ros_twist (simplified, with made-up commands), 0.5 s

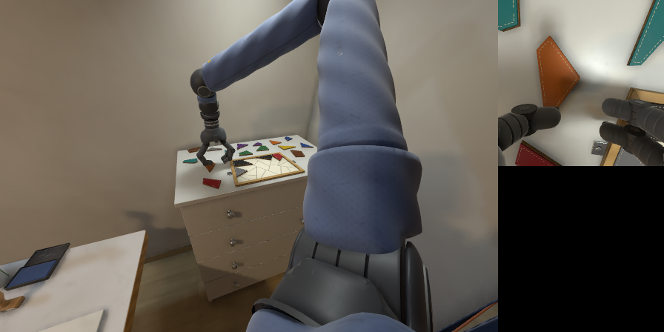R 654 -511 30, -3 -2 -100, -44 -90 3, 44, tips 0 -34 158, 15 32 160, -15 32 160. Base. Head -51 32. Camera 111 -76 433, 53 -66 -53, -78 -63 0

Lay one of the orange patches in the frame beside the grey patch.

twist: {linear: {x: 0.080, y: 0.020, z: -0.024}, angular: {x: 0.00, y: -0.01, z: 0.18}}
gripper: {position: 0.044}
thumb: {thumb_x: 0.000, thumb_y: 0.000, thumb_z: 0.000}
index: {index_x: 0.000, index_y: 0.000, index_z: 0.000}
middle: {middle_x: 0.000, middle_y: 0.000, middle_z: 0.000}
cmd_vel: {linear: {x: 0.000, y: 0.000}, angular: {z: 0.000}}
head: {pan: 0.00, tilt: 0.00}
